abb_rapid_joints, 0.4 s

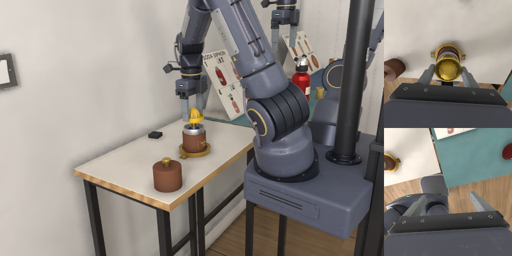R joints -1 -11 11 105 -17 90 13, 299 -249 1134, 0 0 -100, 0 -100 0, 110. L joints -21 26 -2 108 -22 55 42, 412 112 949, 0 0 -100, 14 -99 0, 65. Torso joints 496. Base. Camera -310 866 1277, 65 -68 -34, -73 -68 -4
T_ROB_R: MoveAbsJ [-1.3,-11.5,10.9,105.4,-17.4,90.1,12.6], vmax, fine, tool0;
T_ROB_R: g_MoveTo 110.0;
T_ROB_L: MoveAbsJ [-21.1,26.1,-1.5,107.8,-22.4,55.5,42.2], vmax, fine, tool0;
T_ROB_L: g_MoveTo 65.2;
Set_torso [495.9];
Set_base [0.0,0.0,0.0];

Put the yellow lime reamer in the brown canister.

T_ROB_L: MoveAbsJ [-20.5,28.5,-2.2,109.4,-23.5,51.3,42.9], vmax, fine, tool0;
T_ROB_L: g_MoveTo 55.2;
